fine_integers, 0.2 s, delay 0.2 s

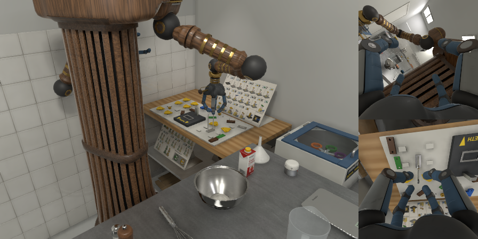R 408 -354 1016, 0 0 -100, 94 33 0, 41, tips 0 -31 179, 30 0 179, 0 30 179, -30 0 179. L 258 92 1388, -25 -92 30, 38 19 90, 138, tips 0 79 179, 78 0 179, 0 -79 179, -78 0 179. Base. Camera -1034 -995 1714, 76 48 -44, 52 -85 -2
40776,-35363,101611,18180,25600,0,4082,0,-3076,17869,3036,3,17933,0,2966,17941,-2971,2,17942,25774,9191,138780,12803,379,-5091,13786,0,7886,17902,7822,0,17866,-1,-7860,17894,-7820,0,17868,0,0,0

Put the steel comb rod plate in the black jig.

40828,-35377,96863,18191,25572,16,2584,0,-2422,17773,2235,3,17767,0,2193,17771,-2196,3,17772,25766,9182,138786,12813,379,-5091,13815,0,7861,17902,7861,0,17866,-1,-7854,17868,-7858,0,17867,4,10,3
